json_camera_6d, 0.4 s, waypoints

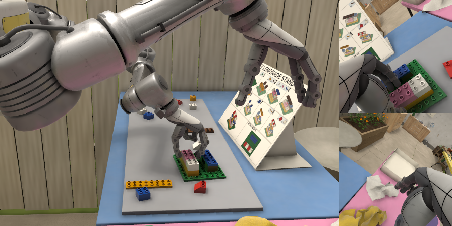R 188 -28 644, -2 94 34, 100 -1 9, 104, tips 9 -10 133, 25 112 135, 7 113 135, -11 113 131. L 59 124 1074, -2 94 34, -98 4 -18, 43, tips 14 -21 134, 25 -79 135, 7 -80 135, -11 -45 66. Base. Camera 538, 2 -94 -34
{"right": {"position": [0.188, -0.028, 0.644], "rotation": [-0.083, -0.339, 0.937, 0.996, -0.005, 0.087], "gripper": 0.104, "thumb": [0.009, -0.010, 0.133], "index": [0.025, 0.112, 0.135], "middle": [0.007, 0.113, 0.135], "ring": [-0.011, 0.113, 0.131]}, "left": {"position": [0.059, 0.124, 1.074], "rotation": [0.185, 0.333, -0.925, -0.983, 0.045, -0.181], "gripper": 0.043, "thumb": [0.014, -0.021, 0.134], "index": [0.025, -0.079, 0.135], "middle": [0.007, -0.080, 0.135], "ring": [-0.011, -0.045, 0.066]}, "base": [0.000, 0.000, 0.000]}

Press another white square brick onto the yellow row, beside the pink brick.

{"right": {"position": [0.188, -0.028, 0.644], "rotation": [-0.083, -0.339, 0.937, 0.996, -0.005, 0.086], "gripper": 0.104, "thumb": [0.009, -0.010, 0.133], "index": [0.025, 0.112, 0.135], "middle": [0.007, 0.113, 0.135], "ring": [-0.011, 0.113, 0.131]}, "left": {"position": [0.060, 0.124, 1.075], "rotation": [0.185, 0.333, -0.924, -0.982, 0.045, -0.181], "gripper": 0.042, "thumb": [0.014, -0.021, 0.134], "index": [0.025, -0.079, 0.135], "middle": [0.007, -0.080, 0.135], "ring": [-0.011, -0.044, 0.071]}, "base": [0.000, 0.000, 0.000]}
